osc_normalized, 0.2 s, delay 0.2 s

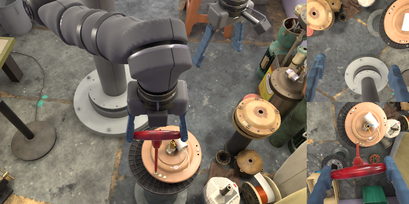R 654 -231 830, 0 1 -100, 63 78 1, 103. L 562 73 807, 0 0 -100, -23 -97 0, 124. Camera 833 -390 1316, -42 35 -83, 64 77 0

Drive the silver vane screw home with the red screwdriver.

[0.006, 0.004, 0.000, -0.004, 0.000, -0.636, -0.50, 0.000, 0.000, 0.000, 0.000, 0.000, 0.000, -1.00]
